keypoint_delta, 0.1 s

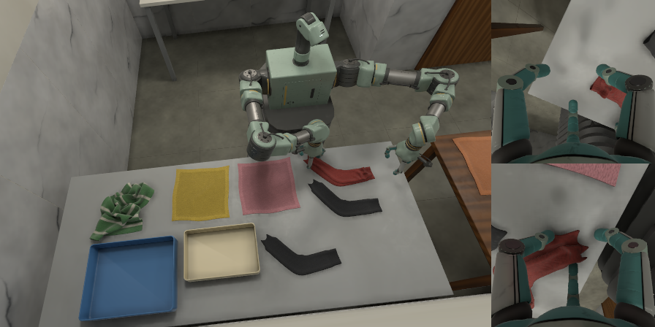R 243 1214 676, 0 100 0, 21 0 98, 71, tips 0 -41 146, 39 22 146, -38 22 146. L 605 1136 599, 1 100 1, -36 1 -93, 80, tips 0 48 147, 42 -24 147, -41 -24 147. Base. Camera 2029, -5 88 48, 100 5 0

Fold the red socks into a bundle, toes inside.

R501502498502500507498501490t500505500i496498500m504497500 L500500500t500500500i500500500m500500500 B500500500
